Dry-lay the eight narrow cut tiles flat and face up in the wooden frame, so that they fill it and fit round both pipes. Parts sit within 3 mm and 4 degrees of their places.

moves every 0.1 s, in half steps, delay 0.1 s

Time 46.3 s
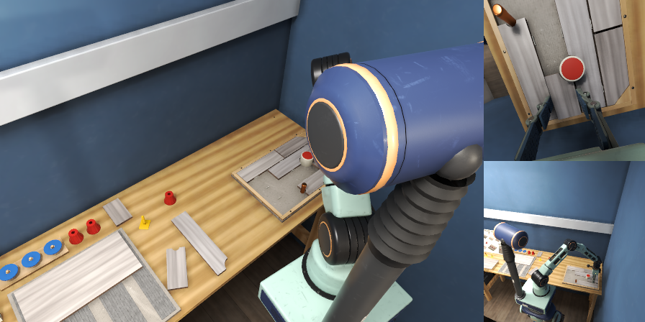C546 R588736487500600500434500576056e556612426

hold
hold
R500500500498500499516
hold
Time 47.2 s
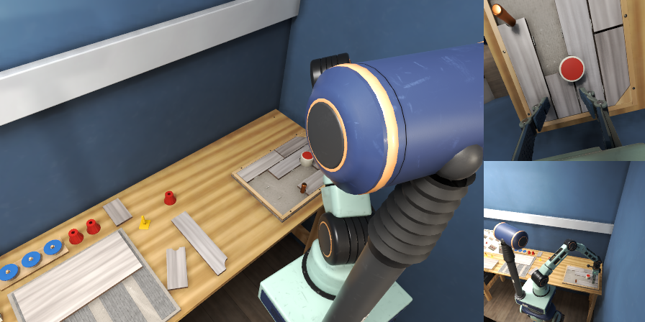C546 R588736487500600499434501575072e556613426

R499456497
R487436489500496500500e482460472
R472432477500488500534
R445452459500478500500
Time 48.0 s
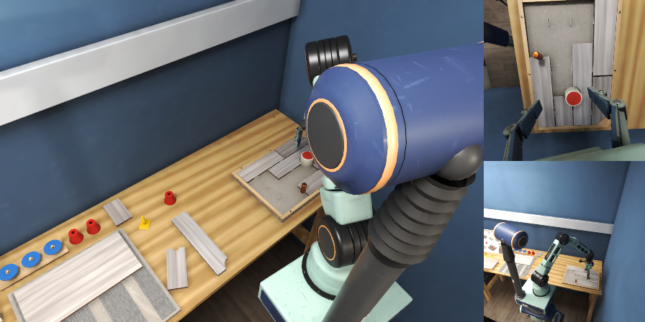C546 R569721473500600501417500556106e548595411

R416500433498466499500
R414500433497466501500
R414500433497466501500
R414500433499466502500
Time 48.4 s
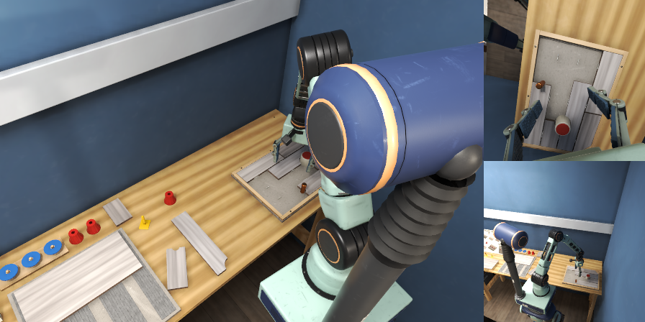C546 R551721458500600500406500533106e542587401

R412498432500466500500
R414498433498466499500
R416500433498466499500
R414502433499466502500
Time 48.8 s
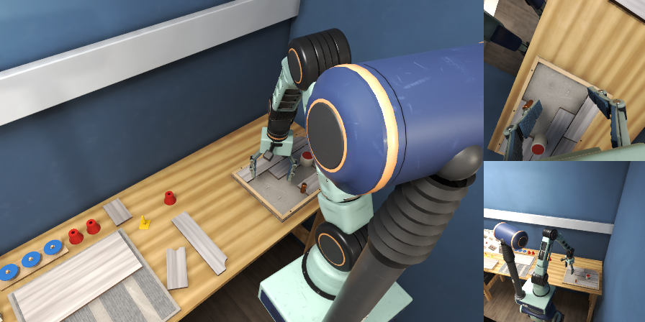C546 R531721443501600500400501507106e537582390

R414500433499466502500
R414500433497466501500
R414500433497466501500
R415500431500466500500
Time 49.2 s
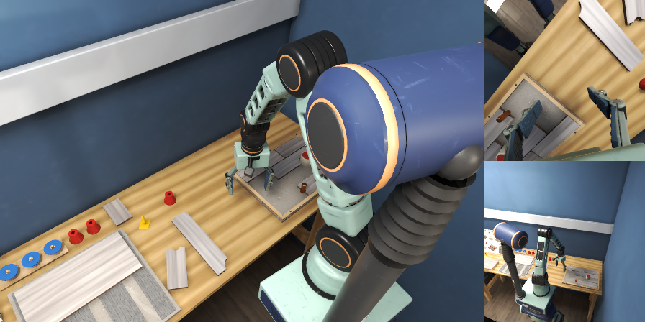C546 R512721429500600500402500481106e532580382

R415500431500466500500
R414500433499466502500
R412502432497464501500
R415506431497466501500
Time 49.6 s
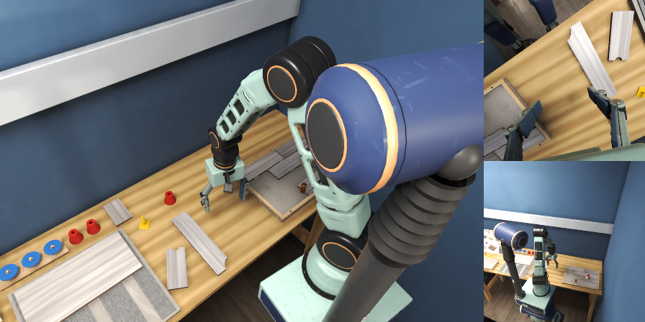C546 R493721414500600500410500456106e526579375

R418514434499468502500
R432524448499472502500e457518484
R449532460500480500500e456522493
R471532479499490502500e470520502
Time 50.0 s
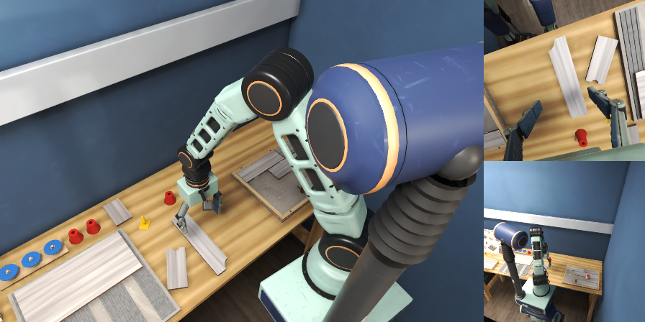C546 R477725401501600500422501437106e518583371

R488528491499496502500e482516508
R499514497e494508506
R500504500
hold
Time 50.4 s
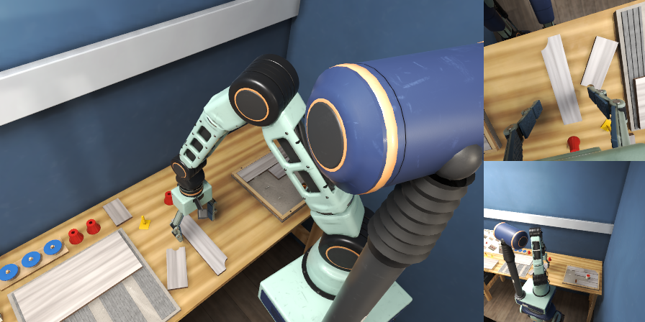C546 R474730399500600500424500434106e513586371

hold
R500504500500500500460
R501512503500500500460
R501522503500500500460
R501532503
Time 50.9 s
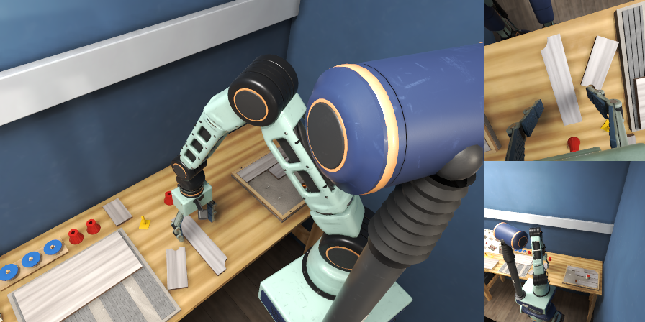C546 R475731399500600500424500434095e512587372

R500536500
R500534500
R500526500
R500518500
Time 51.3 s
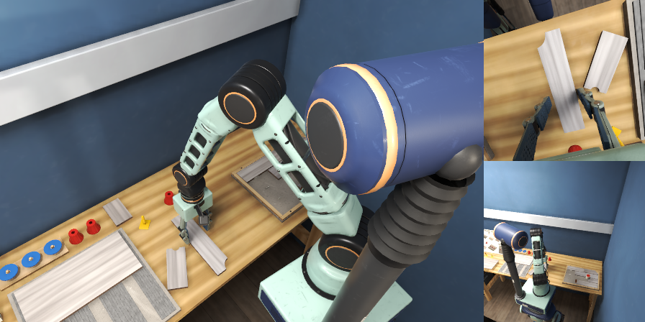C546 R475738399500600500424500434065e508591375

R500510500
hold
hold
hold
R500498500500500500481
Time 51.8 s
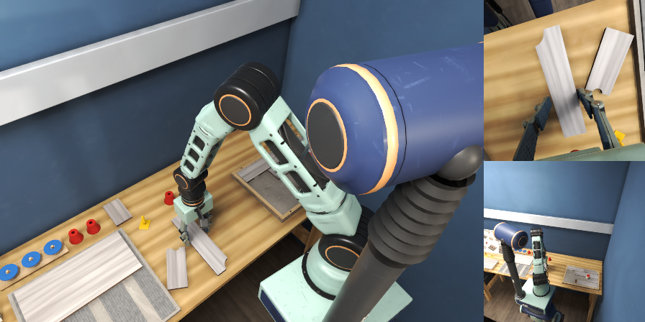C546 R475741399500600500424500434065e506593376

hold
R500500500
hold
hold
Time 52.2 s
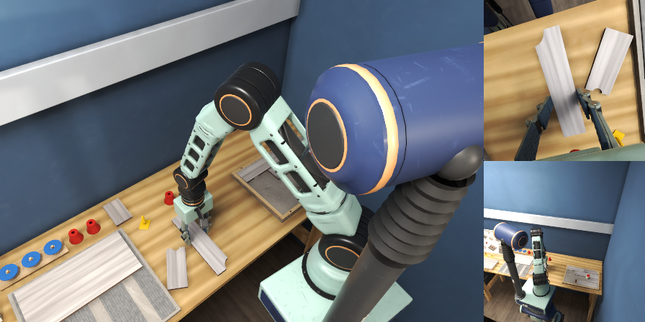C546 R475741399500600500424500434057e506592376

hold
hold
hold
R500482500
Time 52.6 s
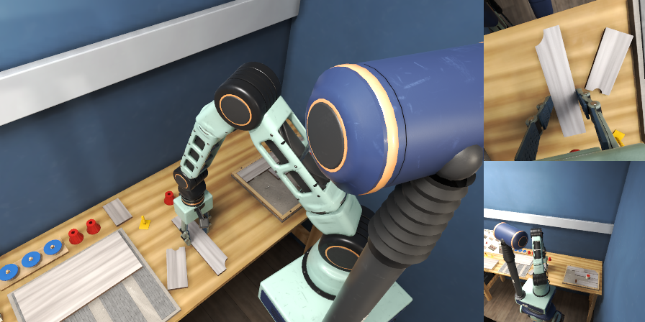C546 R475741399500600500424500434056e506592376

R500458500
R502430501
R507414505500496500500
R530422524500480500500
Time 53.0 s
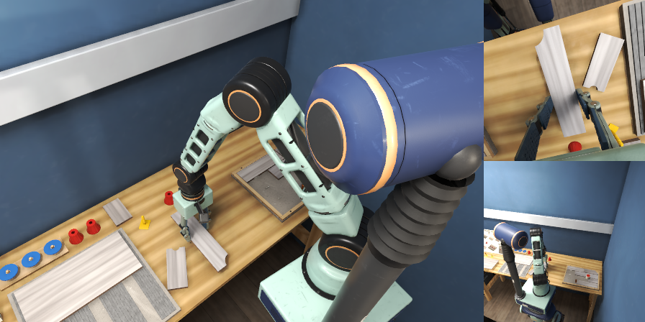C546 R475732399500600500424500435056e511587372

R559444543500464500500
R578468556498454499500
R583484560499450497500
R584494562501446498500
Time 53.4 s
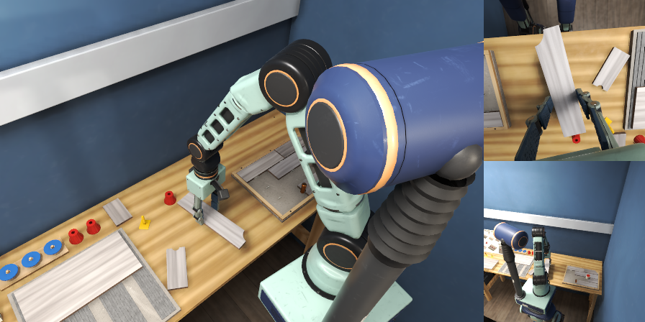C546 R486719407499600500442500418056e526579373

R586498563500446500500
R586500561500448500500
R586498563501448498500
R584498560501448498500
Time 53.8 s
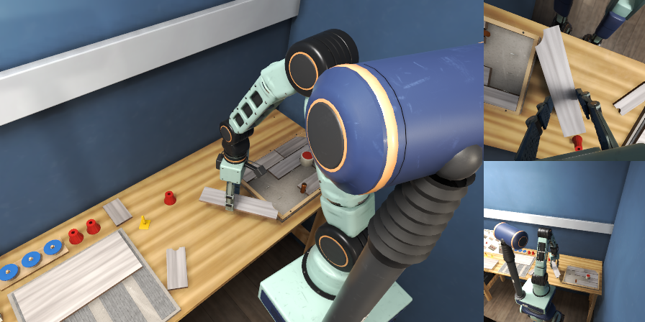C546 R507719422499600500484499401056e539578383

R586498561501448498500
R586498561501448498500
R584498560501448498500
R584502560503446499500
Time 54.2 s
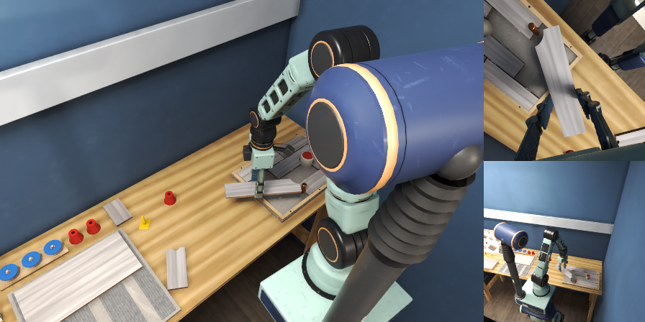C546 R523719434500600499519499402056e547578388

R583506560502448501500
R583516560500450500500
R575530553501456498500
R542546530503474499500
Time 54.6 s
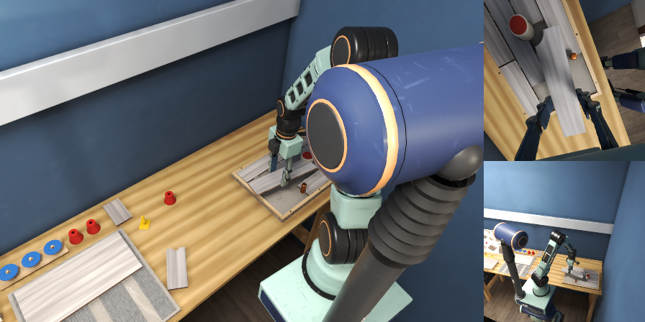C546 R542721447500600499556500417056e558582396

R514556509503490499500
R500548500
R498530499
R498512499
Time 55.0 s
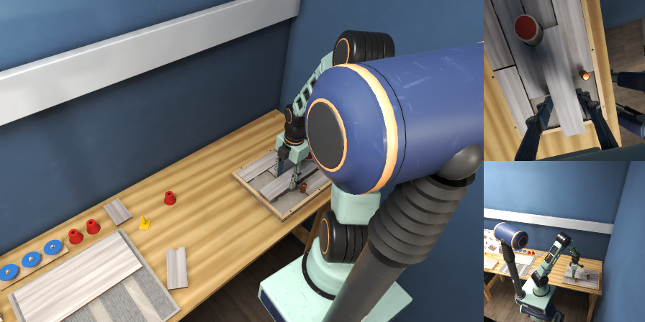C546 R548732451500600500566500425056e561588405

R499502497
hold
hold
R502500507
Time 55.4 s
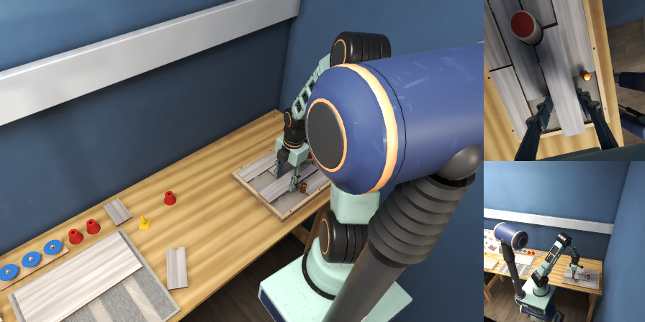C546 R548734451500600500566500425056e561589407

R504504512e493506508
R505506510e493508508
R504504508
R502504505
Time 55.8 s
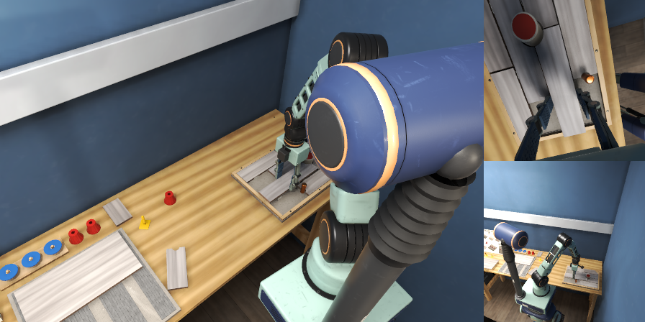C546 R548735453500600500566500425056e560590408

R502506501
R500506500
R500504500
R500502500
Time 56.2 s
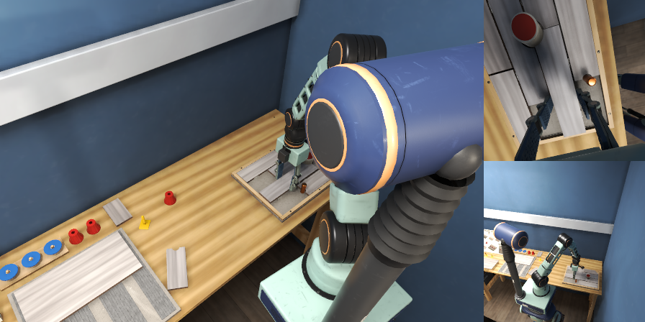C546 R549736453500600500566500425056e560591409

hold
hold
hold
R500500500500500500516
hold
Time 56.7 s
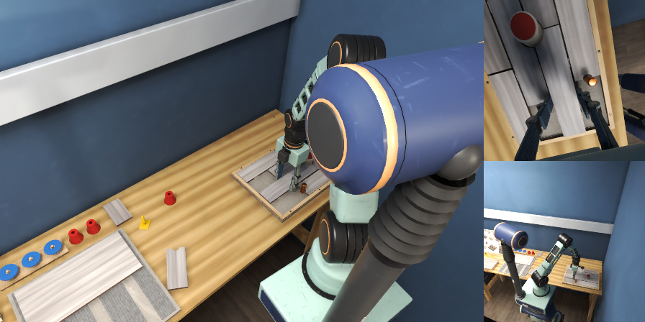C546 R549737453500600500566500425056e560592409

hold
hold
hold
hold
R500478500
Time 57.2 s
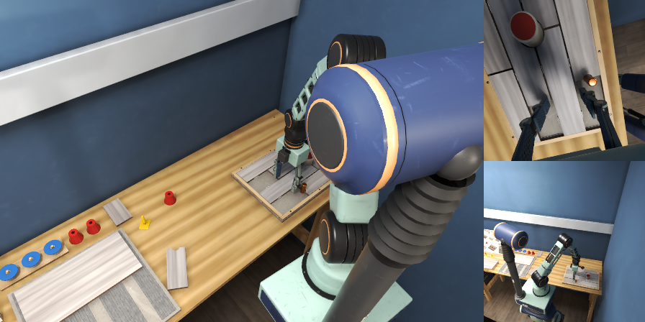C546 R549737453500600500566500425073e560592409

R497456497
R490436488500496500500
R477432477500492500500
R452450455498484499500
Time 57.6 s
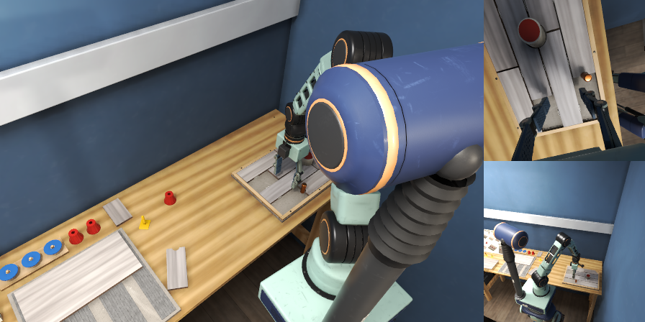C546 R548728452500600500567500425072e560586403

R431476437498476499500
R422492427498474499500
R419498424500472500500
R421500425500472500500
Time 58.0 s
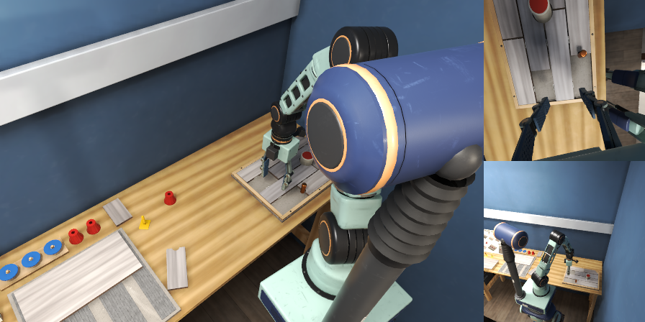C546 R534721440501600500577500437072e556580393

R421500425497472501500
R420500426497474501500
R423500425499474502500
R421500425499472502500
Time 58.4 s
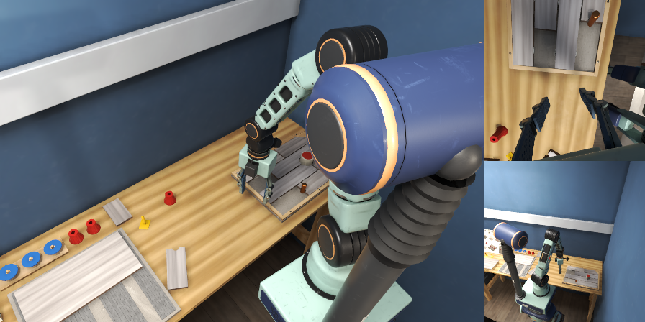C546 R517721424501600500589499454072e548578387

R421500425500472500500
R419500424498472499500
R421500425497474501500
R422500427499474502500
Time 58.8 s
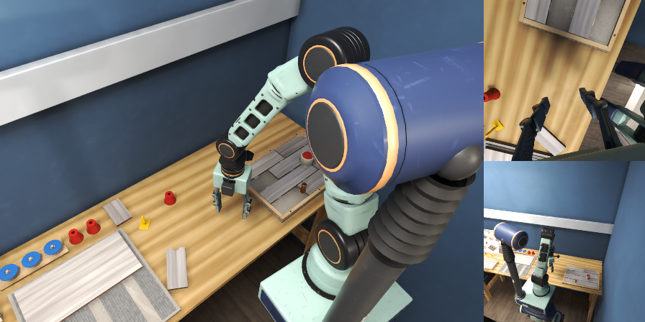C546 R499721407501600500597499474072e540577383

R421500425499472502500
R421500425497472501500
R420502426497472501500
R423508425499474502500
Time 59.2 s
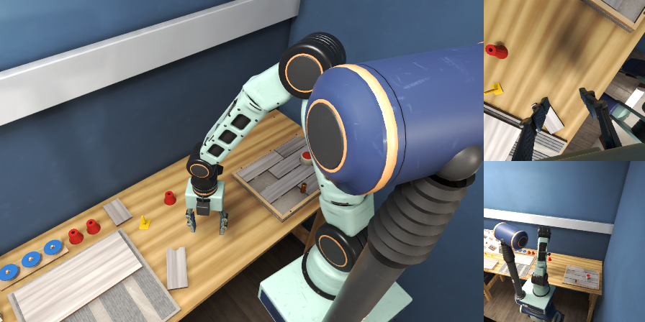C546 R482721391501600500600499495072e531579380

R425514426499474502500e442520483
R439524440499478502500
R456532458499484502500
R475532476
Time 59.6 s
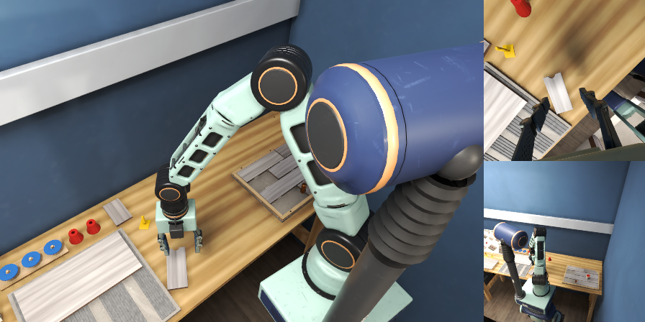C546 R466724376501600500599499514072e519584377

R487526489499496502500
R497514497
hold
R502500501
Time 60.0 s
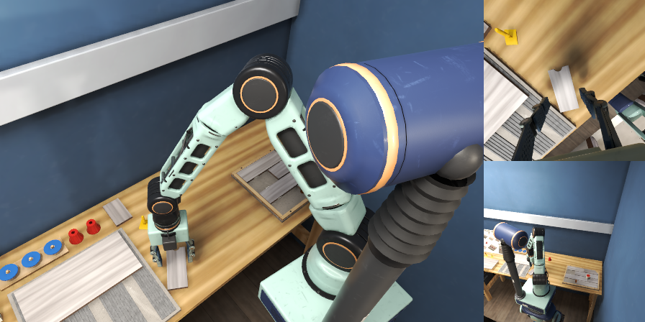C546 R463730373500600500598500518072e513588377

hold
R500504500
R499516502
R499532504
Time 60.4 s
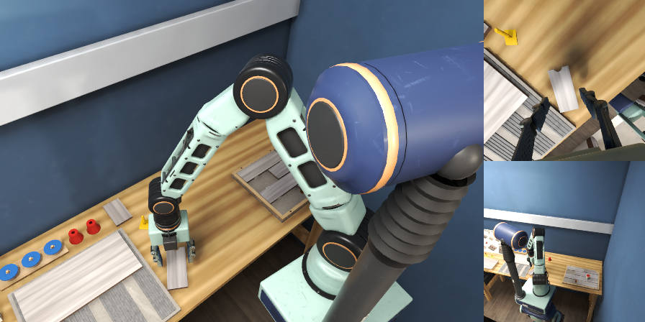C546 R463730373500600500598500518072e513588377

R499542504
R499542502
R500534500
R500522500
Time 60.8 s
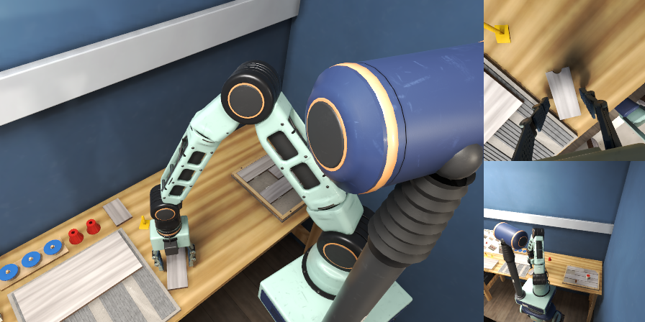C546 R463738373500600500598500518072e507593378

R500510500
hold
hold
hold
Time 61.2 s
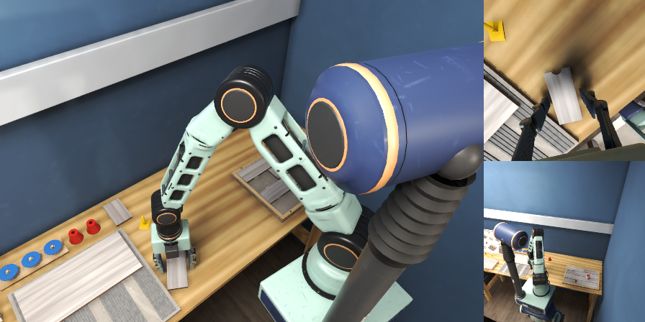C546 R463741373500600500598500518073e505595378

R500498500
hold
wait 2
R500500500500500500474
hold
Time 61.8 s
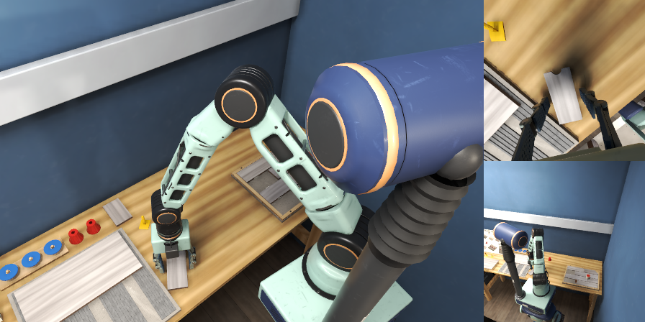C546 R463741373500600500598500518072e505594378

hold
hold
hold
hold
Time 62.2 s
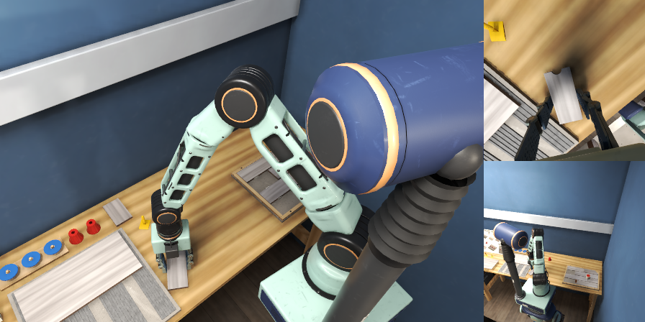C546 R463741373500600500598500518056e505594378

hold
hold
R500478500
R500454500
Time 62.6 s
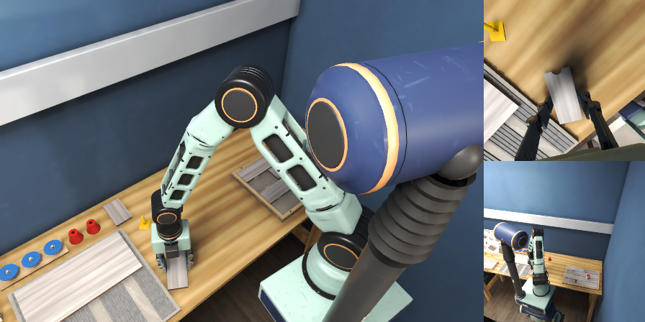C546 R463740373500600500598500518056e505594378

R502428501
R508414507500504500500
R535426526501514498500
R566448547499522497500
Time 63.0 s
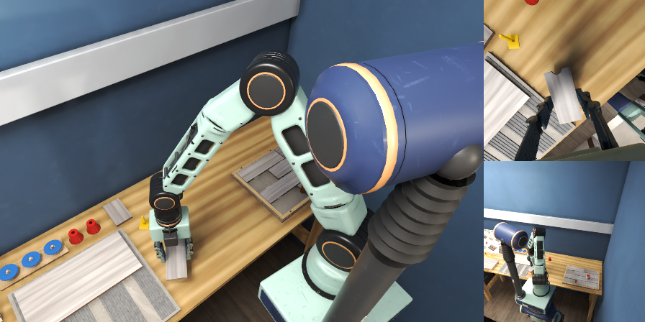C546 R464724374499600500599501516056e516586377

R583472560498526499500
R588486564498530499500
R588496562501532498500
R588500564501530498500
